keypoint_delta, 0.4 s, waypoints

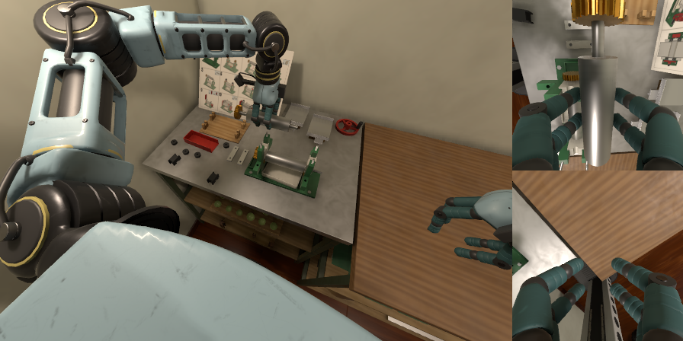R 384 344 81, 0 100 0, 52 0 -86, 32, tips 19 -24 131, 19 24 131, -19 24 131, -19 -25 131. L 31 359 436, 3 100 7, 37 -7 93, 32, tips 19 24 130, 19 -24 131, -19 -24 131, -19 24 130. Base. Head 29 56. Camera 559, 0 83 56, 100 0 0

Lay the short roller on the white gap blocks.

R500500501503501494498500502t500499500i500499500m500501500r500499499 L561510428493502481503498507t500469485i500547469m500547468r500454471 B500500499 E500500
